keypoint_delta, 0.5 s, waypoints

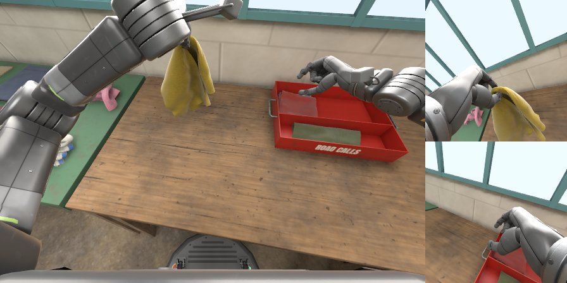R 265 325 440, -49 78 38, 3 -42 90, 22, tips 15 22 124, 16 74 126, 6 44 74, -10 40 66, -21 39 59. L -65 203 439, 6 85 52, 19 50 -85, 0, tips 16 -39 123, 17 -53 124, 7 -45 63, -10 -43 56, -22 -41 51. Base. Head 0 52. Camera 1369, 0 81 58, 100 0 0

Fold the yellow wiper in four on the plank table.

R500500500t500500500i500500500m500500499r500500500l500501499 L499499501502502498502502498t501483493i503516493m500500500r500500500l500500500 B500500500
